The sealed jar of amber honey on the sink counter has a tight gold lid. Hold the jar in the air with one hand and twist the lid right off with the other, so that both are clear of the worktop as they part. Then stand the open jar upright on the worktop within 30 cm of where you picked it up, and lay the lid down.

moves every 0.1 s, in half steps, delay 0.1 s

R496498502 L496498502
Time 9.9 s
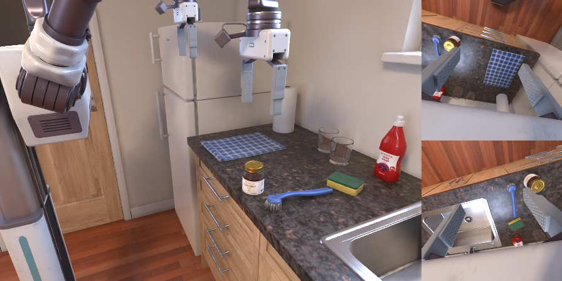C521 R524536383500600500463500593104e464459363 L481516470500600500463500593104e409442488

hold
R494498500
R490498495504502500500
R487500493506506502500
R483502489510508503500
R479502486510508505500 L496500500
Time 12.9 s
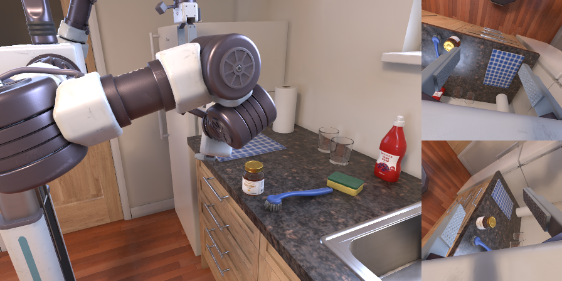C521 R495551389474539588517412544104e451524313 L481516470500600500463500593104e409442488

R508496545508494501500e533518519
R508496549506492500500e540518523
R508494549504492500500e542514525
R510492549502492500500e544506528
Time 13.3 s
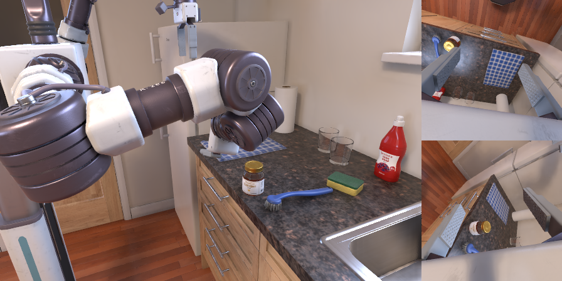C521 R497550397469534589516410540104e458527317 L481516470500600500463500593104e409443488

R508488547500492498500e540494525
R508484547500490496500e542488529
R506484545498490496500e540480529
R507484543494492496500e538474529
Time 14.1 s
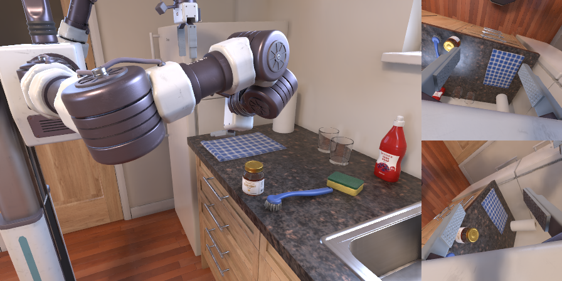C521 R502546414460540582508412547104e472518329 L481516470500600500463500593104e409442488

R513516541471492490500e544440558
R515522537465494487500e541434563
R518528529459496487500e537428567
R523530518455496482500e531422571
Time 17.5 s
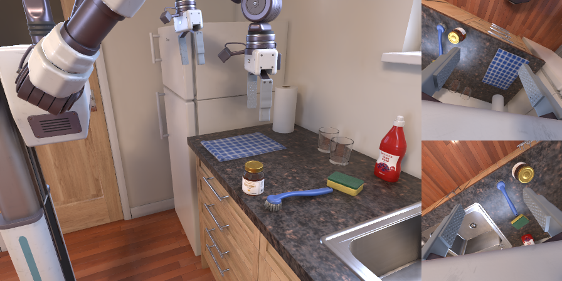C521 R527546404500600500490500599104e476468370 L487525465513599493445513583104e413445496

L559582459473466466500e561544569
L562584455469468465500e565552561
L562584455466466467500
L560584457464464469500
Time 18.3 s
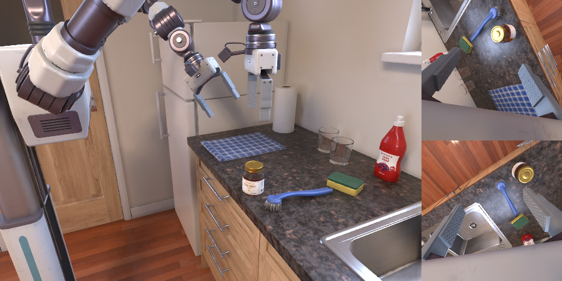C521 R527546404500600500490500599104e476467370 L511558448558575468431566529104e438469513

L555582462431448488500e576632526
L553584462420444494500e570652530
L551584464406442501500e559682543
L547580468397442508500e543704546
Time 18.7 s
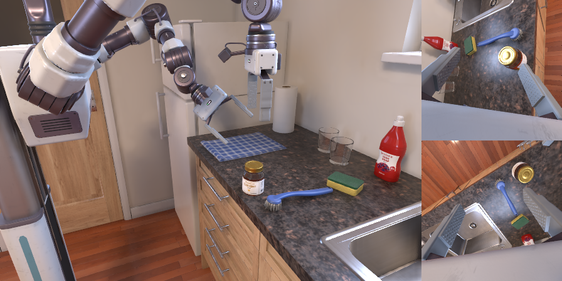C521 R527546404500600500490500599104e476467370 L523574440574554459433568469104e452496518

L542572475395448514500e523702540
R496498502 L533562483402456516500e502684524
L525550486417466513500e491652509
L517542489433476511500e490622495
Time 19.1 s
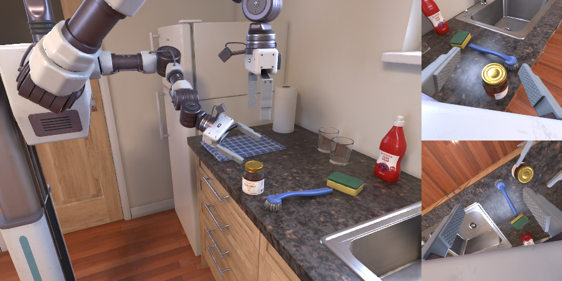C521 R527546404500600500490500599104e476468370 L530587436583534455447522418104e454531524

L511526493453486506500e491582493
L504516496472492504500
L502506500486496501500
hold
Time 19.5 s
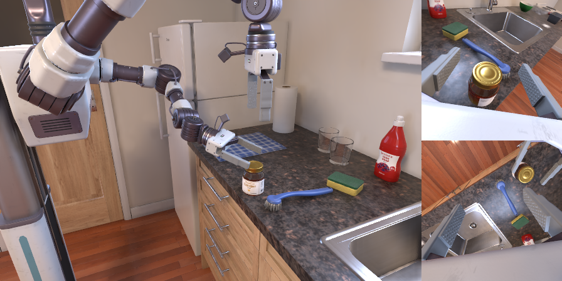C521 R527546404500600500490500599104e476468370 L532591435585527455453500412104e452543523

hold
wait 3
L494496502
hold
hold
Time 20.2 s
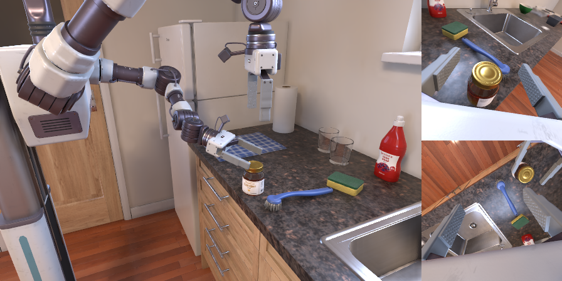C521 R527546404500600500490500599104e476468370 L532591435585526454453500412104e452543523

hold
L502516498
L508538495
L515562491
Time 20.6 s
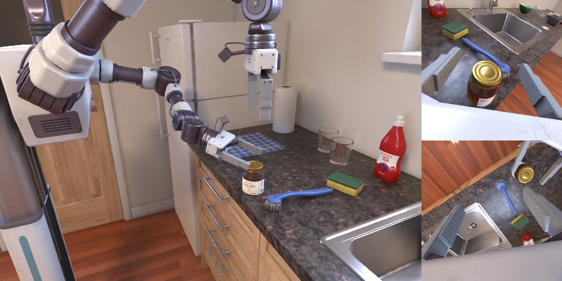C521 R527546404500600500490500599104e476468370 L533594434585526454453500412104e452545521

L519572489
L517574489
L513564493
L506544496
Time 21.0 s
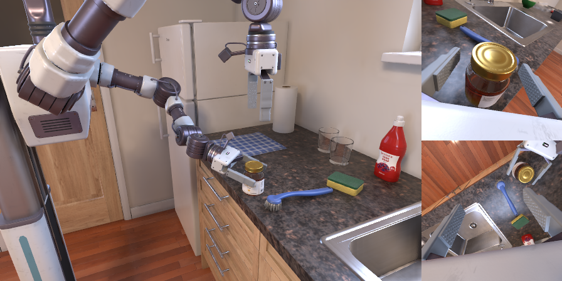C521 R527546404500600500490500599104e476468370 L537608432585526454453500412104e451556514

L502528498500502500460
L500512500500502500460
L500506502500500500460
L498502500500500500462
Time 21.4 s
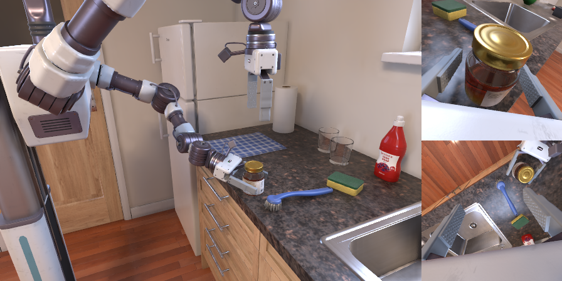C521 R527546404500600500490500599104e476468370 L538613432585526454452500412088e451559512

hold
L496496502
hold
hold
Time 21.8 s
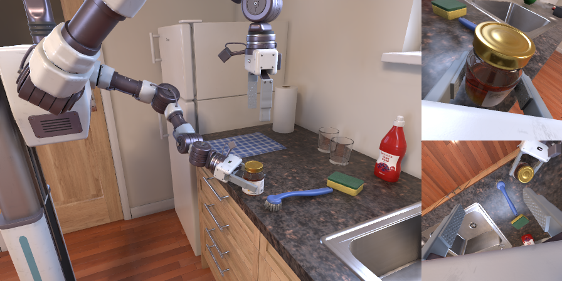C521 R527546404500600500490500599104e476468370 L538613432585526454452500412070e451559512

hold
hold
hold
hold
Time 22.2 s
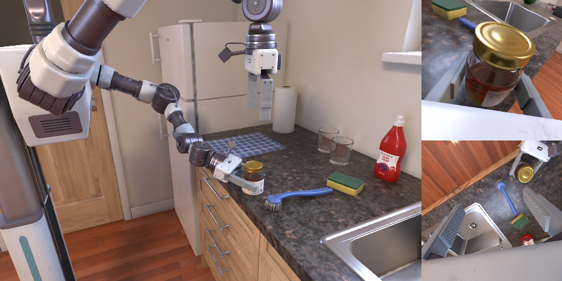C521 R527546404500600500490500599104e476468370 L538613432585526454452500412069e451559512

L496494502
hold
hold
hold
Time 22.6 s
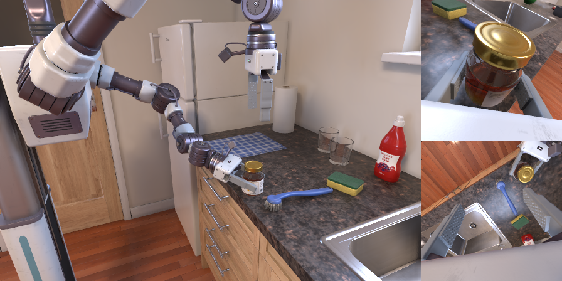C521 R527546404500600500490500599104e476468370 L537613432585526454452500412069e451559512

R497508518500500500476 L496488502
R499520538 L496482502
R503540568 L498470502
R507556593500500498500e539528563 L500460504
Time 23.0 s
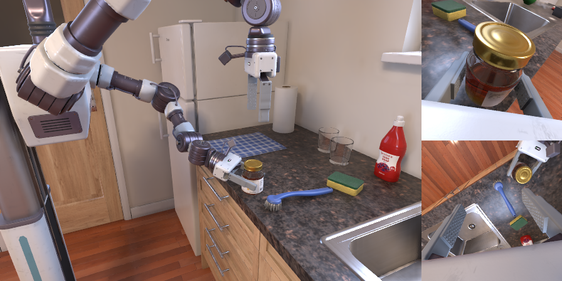C521 R528550410499600500490500599091e479470374 L537610432585526454452500412069e451557513

R508572603e542536574 L498450502
R506578601e542546574 L496450502
R503582587e547564564 L496452500
R503580568e542568553 L496458500
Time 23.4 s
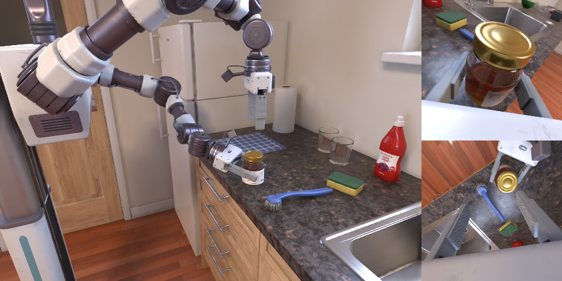C521 R530565430500600499490501599080e487478387 L537602432585526454452500412069e452551516

R501566544 L496468500
R498544524 L496478500e506482500
R497520512 L496484500e504490496
R496506504
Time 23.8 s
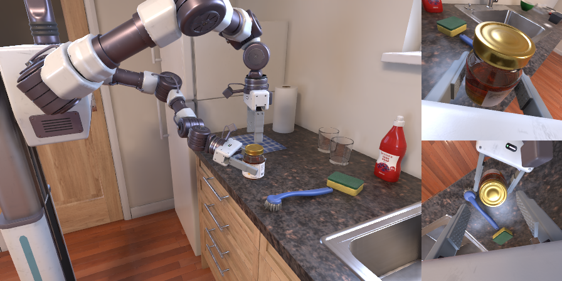C521 R530575436500600500490500599080e491485391 L538597432585526453452500412069e453547517

hold
hold
hold
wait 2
R496496500 L496498500
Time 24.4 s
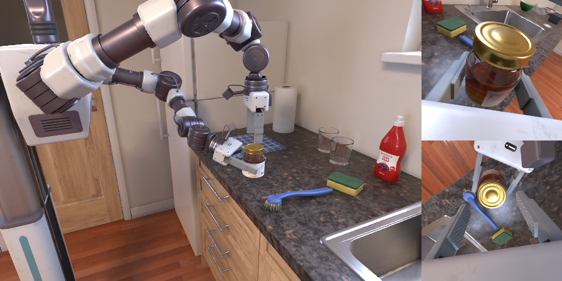C521 R531575436500600500490500599080e491485391 L538597432585526454452500412069e453547517

hold
hold
hold
R496514500500504500500
R496532500500508500500
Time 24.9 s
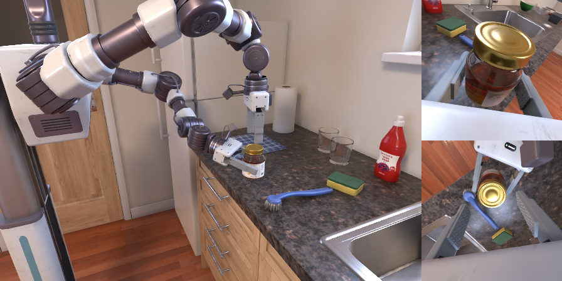C521 R531575436500600500490500599080e491485391 L538598432585526454452500412069e453548517

R496548500500510500500e520548500
R496550500500510500500
R496540500500508500500
R496526502500506498469
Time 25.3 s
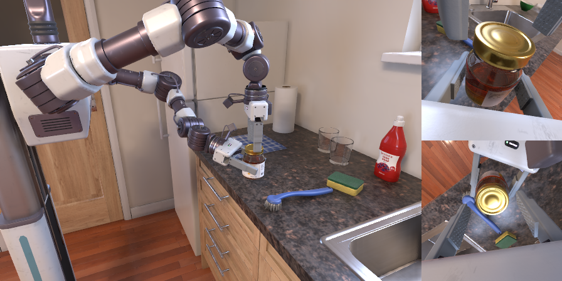C521 R531584435500600500496500600080e494493390 L538598432585526454452500412069e453548517

R496512502
hold
hold
hold
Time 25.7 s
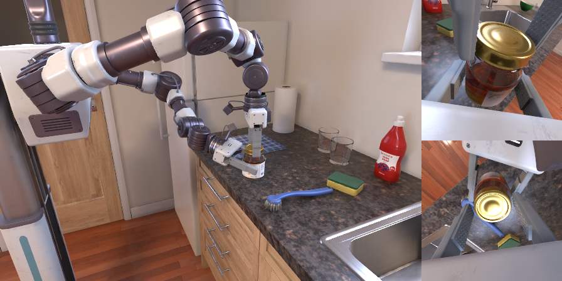C521 R531587435501600500498500600060e494494390 L537598432585526453452500412069e453547517

R496498500
hold
hold
R494498500498488500500
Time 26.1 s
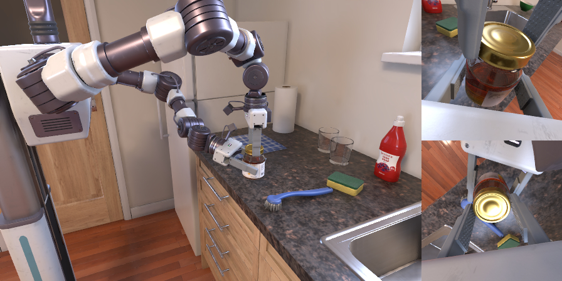C521 R531587435501600501498499600058e494494389 L538598432585526453452500412069e453548517

R494498500498476500500
R494498500498458500500
R494498498498440500500
R494496498498422500500e501502514
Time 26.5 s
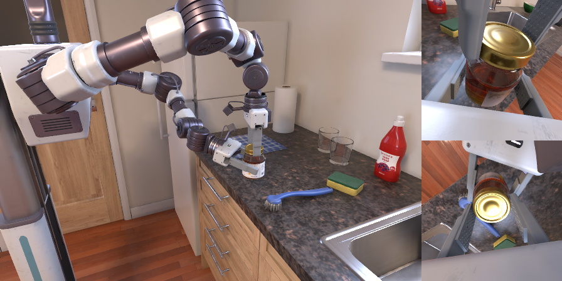C521 R531587436501600501484499599058e494494389 L538598432587526457456500410069e453548516

R494496498498408500500
R494496500498394500500
R496496500498386500500e499494516
R496496502498384498500
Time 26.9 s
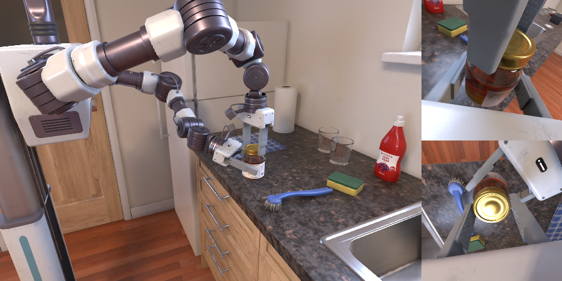C521 R531587435500600501430499572058e494493390 L537598432585526454452500412069e453548517

R496496500498384498500e503506510
R496498500498386498500
R496498498500386500500e503508508
R496496500500386500500
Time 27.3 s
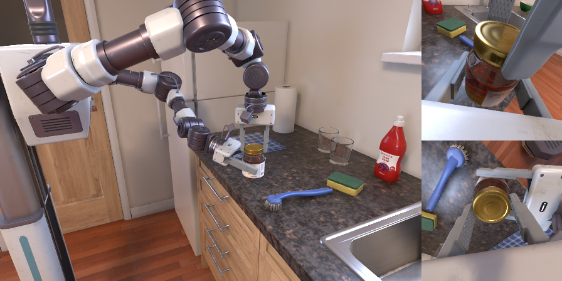C521 R531587436500600501400500503058e494492390 L537598432585526454452500412069e453548517

R494496500500384498500e502504506
R494496502500384498500
R494496500500384498500e504508506
R496496500500384500500
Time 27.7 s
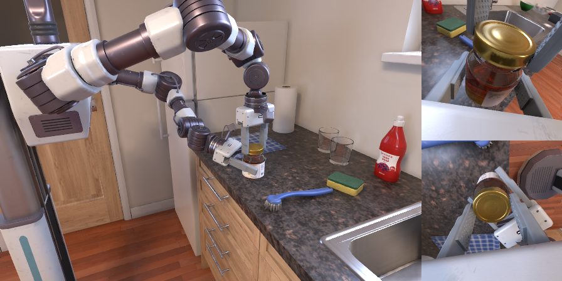C521 R530587435500600500426500433058e494492391 L537598432585526454452501412069e453548517

R496498500500384500500e504510506
R496498500500386500500
R496496500500386500500e502506506
R496496500500384500500e502506506
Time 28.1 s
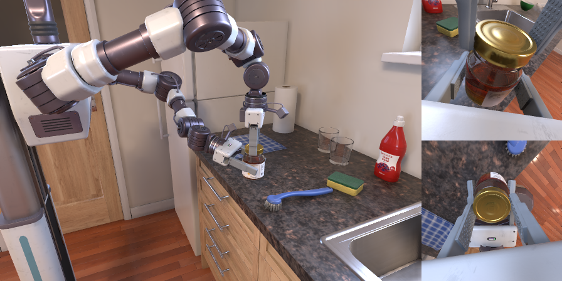C521 R531587435499600500494500400058e494492391 L537598432585527454452501412069e453548517

R494496500500386500500
R496496500500386500500e502504506
R496496500500384500500
R494498500500384500500e504508506
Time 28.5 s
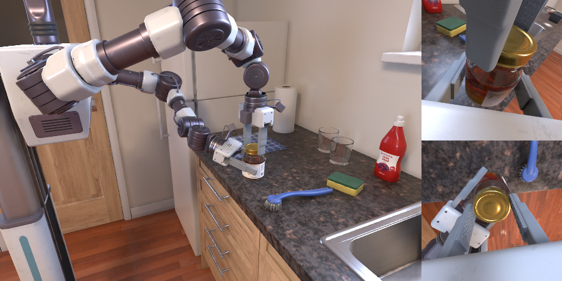C521 R531586435500600500565500424058e494492391 L537598432585527454452500412069e453547517

R494498500500384500500
R494498500500386502500e503508508
R496496500500386502500
R496494500500400502500e501502510
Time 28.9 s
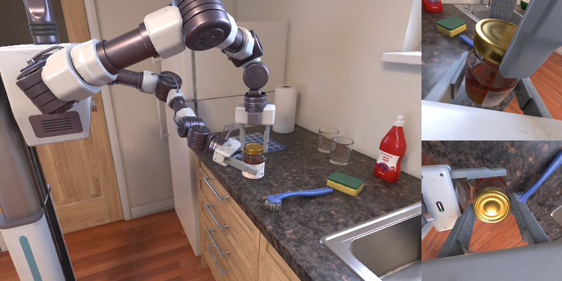C521 R531586435500600500600500491058e494492391 L537598432584527454452500412069e453547517

R494492500500418500500e503506510
R494490500498442500500e502506506
R494490500498464500500
R496492500500482500500
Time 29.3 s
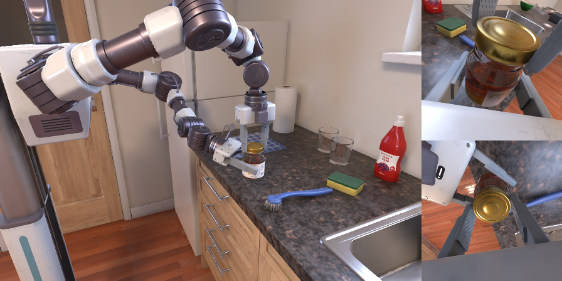C521 R531585435500600500591500541058e493491391 L538598432585526454452500412069e453548517

hold
hold
hold
R496486502
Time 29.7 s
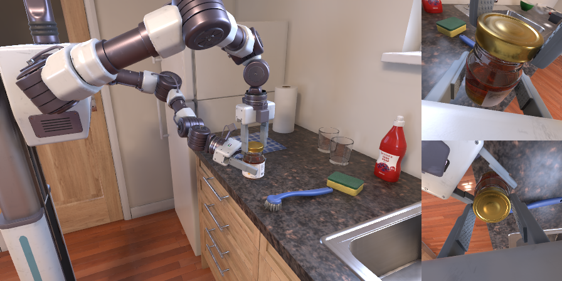C521 R531585435500600500589500546058e493491391 L538598432585526454452500412069e453548517

R496472498
R505456482 L496500502
R517452459500502500500 L494508502
R534462426500504500500 L494520500
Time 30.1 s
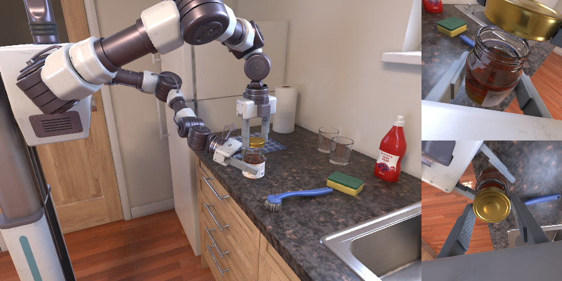C521 R532578432500600500589500545058e492487389 L538599432585526454452500412069e453548517

R546482401500506500500 L496532500
R553508390 L496538500
R553528390498504500500 L496538502
R550550398498504498500 L496534502
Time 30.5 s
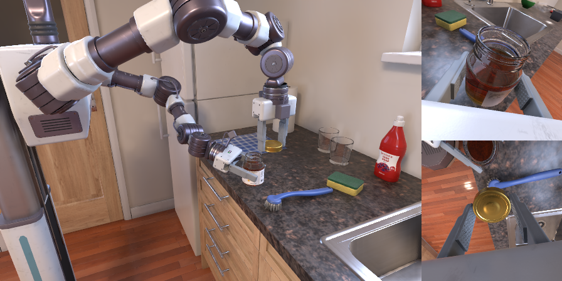C521 R543579411499600500591501542058e492489380 L537606432585526454452500412069e452554515

R543566409498504498500e520564479 L496528502
R536586423500504498500 L496522502
R529598436500504500500 L496516502
R520598453498504498500e520584502 L496510502
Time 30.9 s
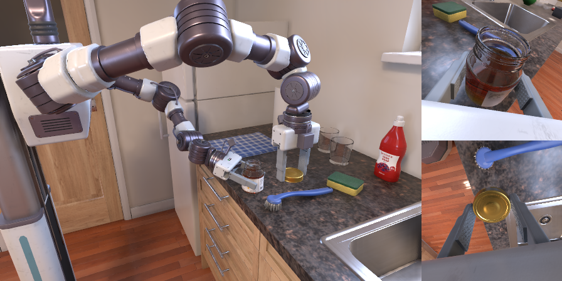C521 R551595396499600500592501540058e495502376 L537612432585526453452500412069e451558513

R511588469498504498500 L496506502500500498527
R503566484 L496502502
R500540494 L494502502500500500500
R498518500 L496502502
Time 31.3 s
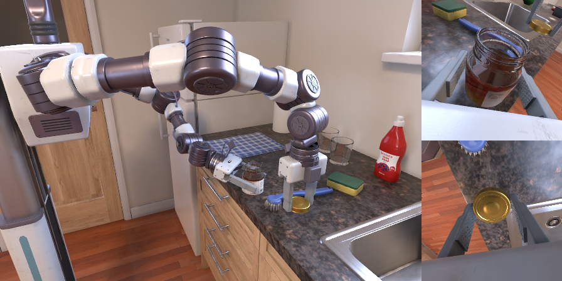C521 R553609391500600500592501538058e497512376 L537613432585526454452500412087e450559512

hold
hold
hold
hold
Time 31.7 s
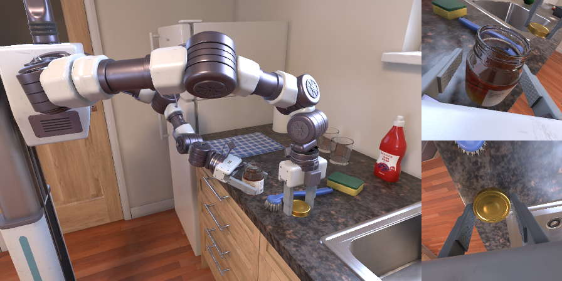C521 R553610391500600500592500538058e497513376 L537613432585526454452500412096e450559512

hold
R494496504
hold
hold
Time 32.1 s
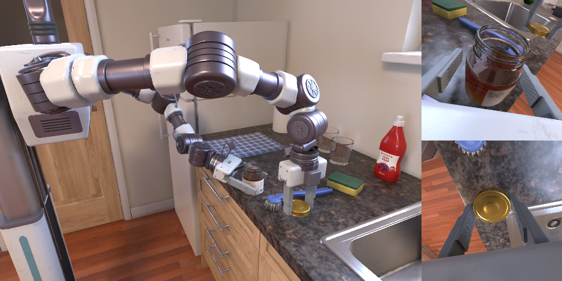C521 R553610391500600500592500538058e497513376 L537613432585526454452500412096e450559512

hold
R496514500 L483484507500500500508
R496534500 L469468516
R496548502 L450442528e500456556
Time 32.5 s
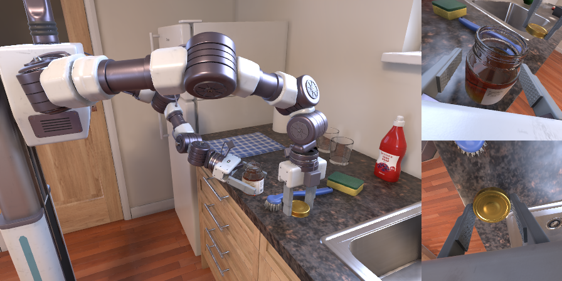C521 R553613391499600500592501538058e497515376 L535611433585526454452500412104e450557515

R496548502 L437422537e496442570
R496542502 L429408540e492432576
R496534500 L429410536e489438567
R496522500 L442424527
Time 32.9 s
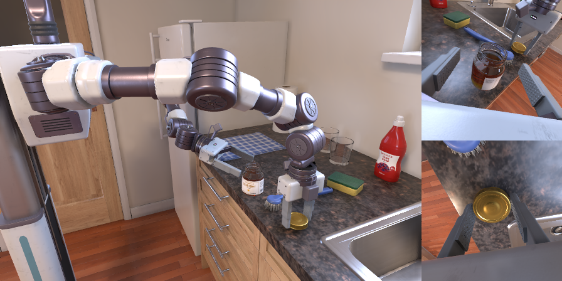C521 R553622391500600500592501538058e498521378 L523595440585526454452500412104e449545529

R494514500 L460446519
L479470510
hold
hold
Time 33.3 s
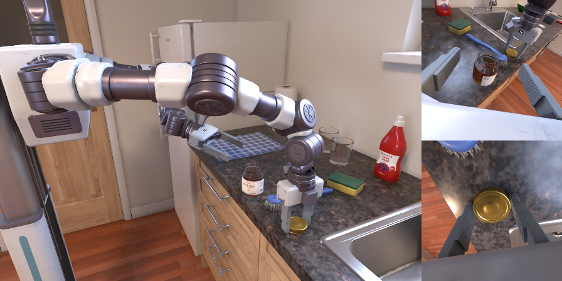C521 R553624391500600500592500538058e498523378 L518588443585526454452500412104e447541534

R496498502500502500500
hold
L496498500
R496498500500500500514
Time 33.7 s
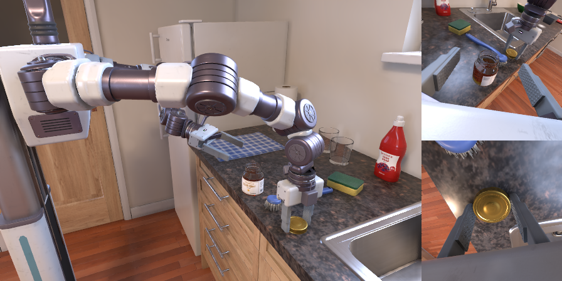C521 R553624391500600500593500538058e498523378 L518588443585526454452500412104e447541534

hold
hold
hold
hold
